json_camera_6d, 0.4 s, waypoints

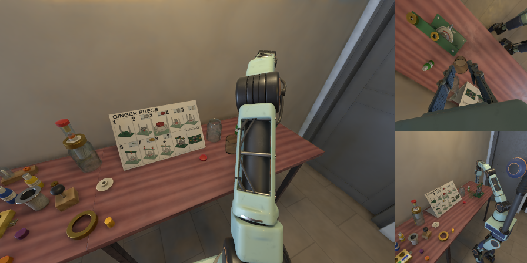R 275 -69 747, 0 80 60, -22 58 -78, 38. Base. Camera 1574, 0 -80 -60
{"arm": {"position": [0.275, -0.069, 0.747], "rotation": [0.976, 0.134, -0.173, -0.219, 0.584, -0.781], "gripper": 0.038}, "base": [0.000, 0.000, 0.000]}

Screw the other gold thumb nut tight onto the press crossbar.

{"arm": {"position": [0.275, -0.069, 0.747], "rotation": [0.975, 0.135, -0.175, -0.221, 0.584, -0.781], "gripper": 0.038}, "base": [-0.007, 0.068, -0.002]}
